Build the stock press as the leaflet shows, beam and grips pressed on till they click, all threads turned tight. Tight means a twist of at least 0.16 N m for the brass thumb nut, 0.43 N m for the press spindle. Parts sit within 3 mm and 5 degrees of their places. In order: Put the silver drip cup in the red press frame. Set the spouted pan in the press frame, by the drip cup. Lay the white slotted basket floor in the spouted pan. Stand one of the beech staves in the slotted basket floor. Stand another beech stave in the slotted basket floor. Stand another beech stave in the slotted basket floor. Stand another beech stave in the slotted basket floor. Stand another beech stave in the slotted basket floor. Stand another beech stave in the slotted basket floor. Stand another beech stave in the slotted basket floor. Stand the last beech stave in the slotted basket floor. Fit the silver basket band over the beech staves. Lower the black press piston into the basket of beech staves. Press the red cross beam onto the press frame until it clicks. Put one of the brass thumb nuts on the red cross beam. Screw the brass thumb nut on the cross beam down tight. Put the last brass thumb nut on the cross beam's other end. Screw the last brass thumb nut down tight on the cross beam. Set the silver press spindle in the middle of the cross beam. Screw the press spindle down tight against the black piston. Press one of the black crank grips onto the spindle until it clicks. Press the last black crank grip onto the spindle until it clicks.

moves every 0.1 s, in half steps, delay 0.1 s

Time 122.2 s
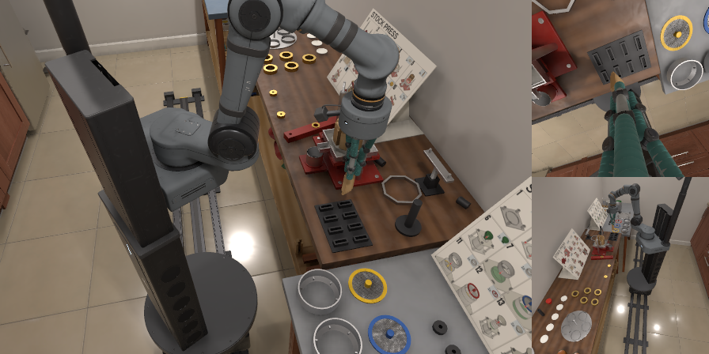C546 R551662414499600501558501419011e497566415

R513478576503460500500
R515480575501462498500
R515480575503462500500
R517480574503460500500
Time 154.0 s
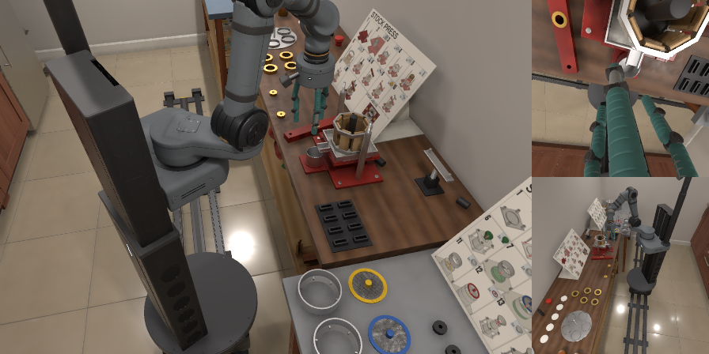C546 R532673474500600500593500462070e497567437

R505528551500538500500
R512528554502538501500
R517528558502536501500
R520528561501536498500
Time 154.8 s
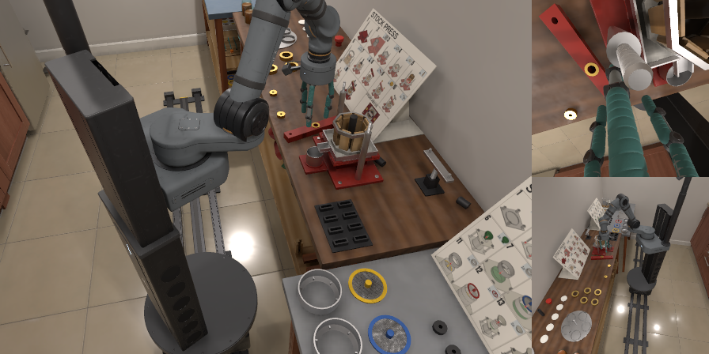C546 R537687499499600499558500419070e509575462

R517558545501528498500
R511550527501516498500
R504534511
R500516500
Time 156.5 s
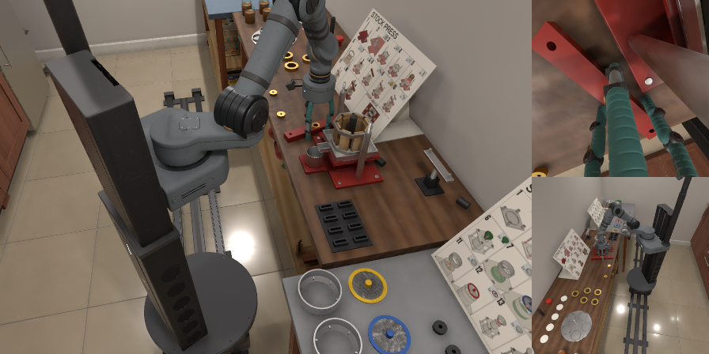C546 R541708507500600500544500410070e519588478

R500500500500500500471
hold
hold
hold
hold
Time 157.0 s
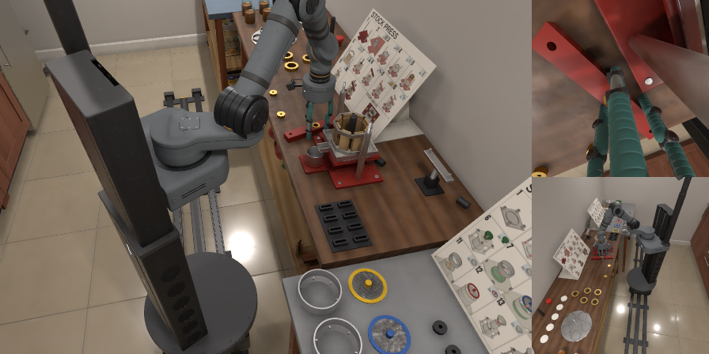C546 R541708507500600500544500410055e518588478

hold
hold
hold
hold
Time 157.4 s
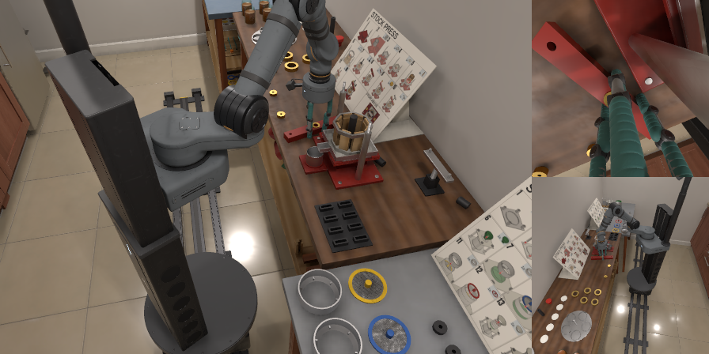C546 R541708507500600500544500410049e518588478

hold
R500492500
R500480500
R502458501e486480476
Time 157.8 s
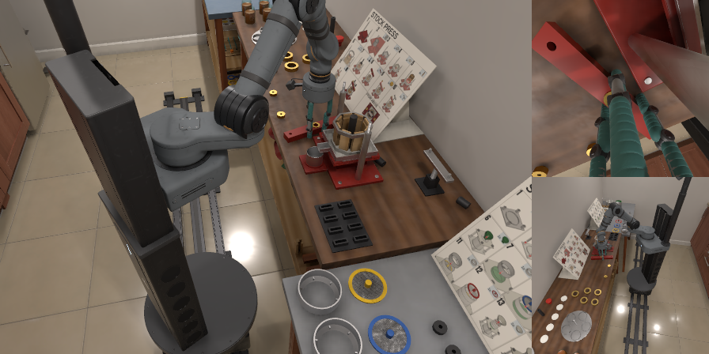C546 R540707507500600500544500410049e518588477

R501430498
R503406497501498498500
R504394495500496500500
R505390494500492500500
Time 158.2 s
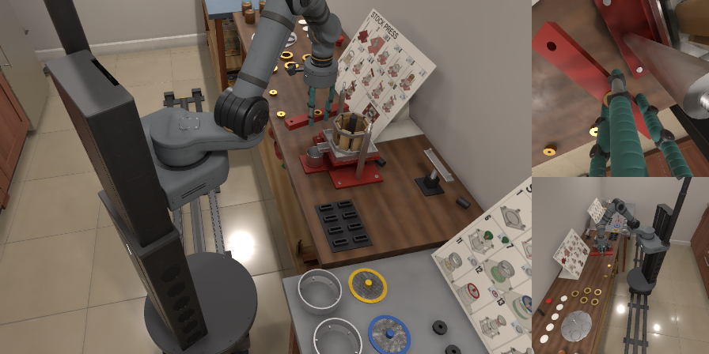C546 R541691506500600500545500411049e514581471

R506390489500490500500
R509392486500486500500
R511392483500482500500
R515398479500476500500
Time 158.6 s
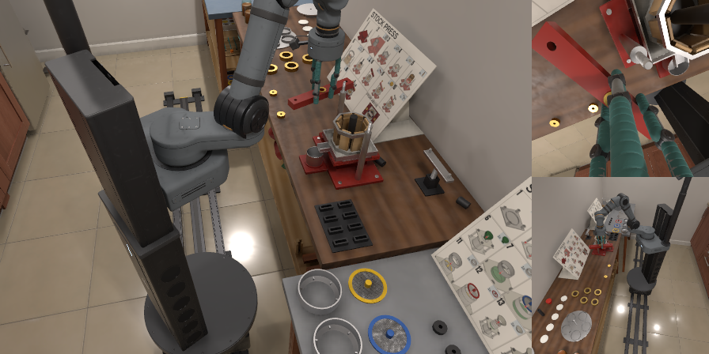C546 R542668504500600500553500415049e508573462

R520406470500470500500
R522422464500466500500
R522440464498464499500
R524458465498462499500
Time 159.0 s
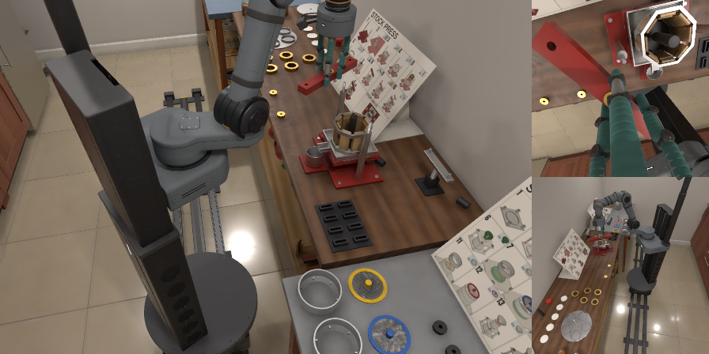C546 R546650497500600500571500429049e505570456

R523472467500462500500
R522484464500464500500
R524490462500464500500
R522494464500464500500
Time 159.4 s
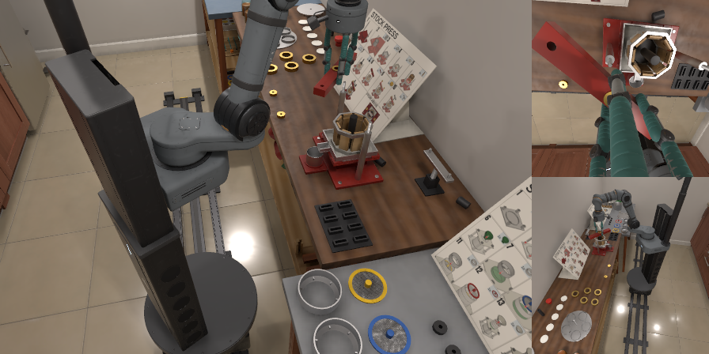C546 R551645490500600500588500452049e506570452

R521498465500464500500
R522498464500464500500
R522498464500464500500
R524498465498464499500
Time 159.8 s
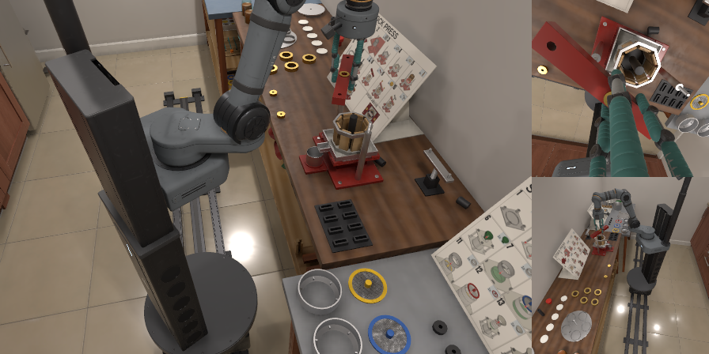C546 R556645482500600500598500478049e509570448

R523500467498464499500
R523500467500464500500
R524500465500464500500
R523504470500468500500
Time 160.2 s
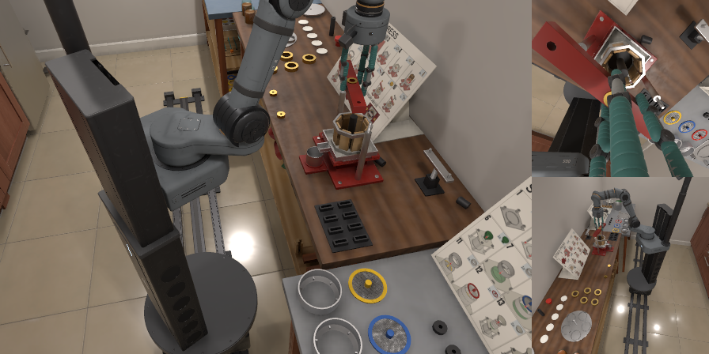C546 R561645475500600500600500506049e511571444

R519510480501478498500
R516516490501488498500
R508520499
R503518503
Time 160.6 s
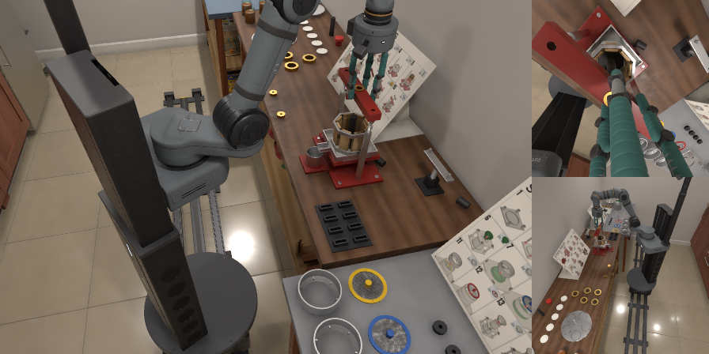C546 R565648471501600500598499520049e513572442

hold
R498498499
hold
hold
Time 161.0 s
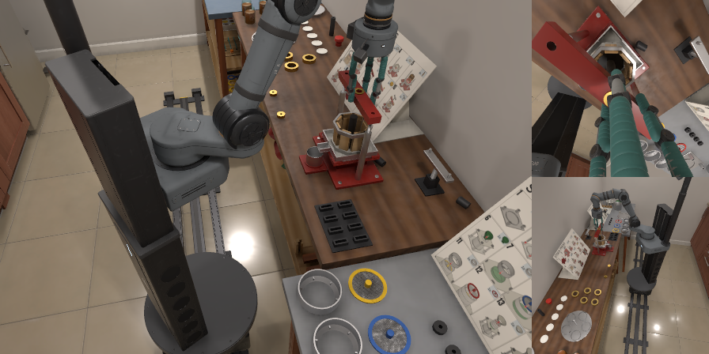C546 R566650471501600500598499520049e514572442

R498500499499498502500
R498504499
R500506500
R499508502
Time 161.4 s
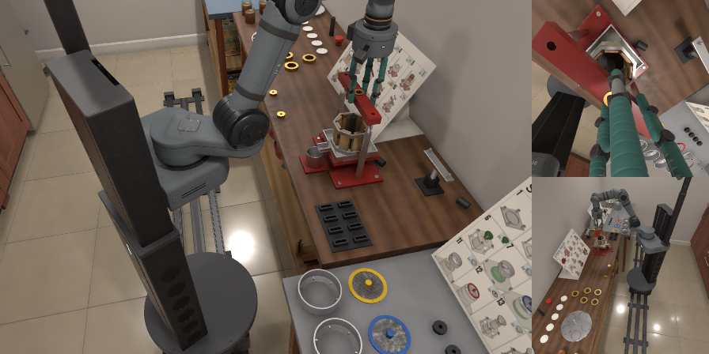C546 R566651471500600499598500521049e514573443

R497510500
R497510500
hold
R498500499
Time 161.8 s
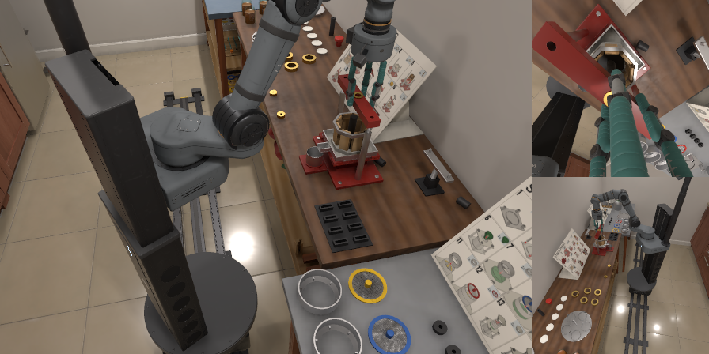C546 R565654471500600499598500521049e515573443

hold
hold
R500506500
R500514500
R500522500
